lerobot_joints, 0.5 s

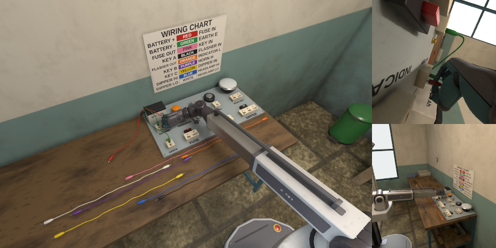R joints -10 82 271 76 -64 -165, 861 323 57, 74 54 -39, -57 82 5, 0, tips 13 38 104, 20 55 101, 7 33 70, -8 29 64, -17 31 57. Torso joints 552. Base. Camera 158 449 841, 61 -23 -76, -39 -92 -3
{"j1.pos": -9.7, "j2.pos": 81.7, "j3.pos": 271.2, "j4.pos": 75.7, "j5.pos": -63.9, "j6.pos": -164.6, "grip.pos": 0, "thumb_x.pos": 12.7, "thumb_y.pos": 38.0, "thumb_z.pos": 104.3, "index_x.pos": 19.7, "index_y.pos": 55.4, "index_z.pos": 101.0, "middle_x.pos": 6.9, "middle_y.pos": 32.5, "middle_z.pos": 69.8, "ring_x.pos": -7.7, "ring_y.pos": 28.9, "ring_z.pos": 63.8, "little_x.pos": -17.4, "little_y.pos": 30.6, "little_z.pos": 56.9, "t1.pos": 551.8, "forward.pos": 0.0, "left.pos": 0.0, "turn_left.pos": 0.0}

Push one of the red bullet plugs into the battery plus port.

{"j1.pos": -9.7, "j2.pos": 80.7, "j3.pos": 276.9, "j4.pos": 76.0, "j5.pos": -63.7, "j6.pos": -165.7, "grip.pos": 0, "thumb_x.pos": 20.4, "thumb_y.pos": 63.0, "thumb_z.pos": 83.1, "index_x.pos": 24.6, "index_y.pos": 33.8, "index_z.pos": 82.7, "middle_x.pos": 6.9, "middle_y.pos": 32.2, "middle_z.pos": 70.1, "ring_x.pos": -8.6, "ring_y.pos": 29.1, "ring_z.pos": 62.3, "little_x.pos": -16.5, "little_y.pos": 30.7, "little_z.pos": 57.5, "t1.pos": 551.0, "forward.pos": 0.1, "left.pos": -0.2, "turn_left.pos": 0.0}
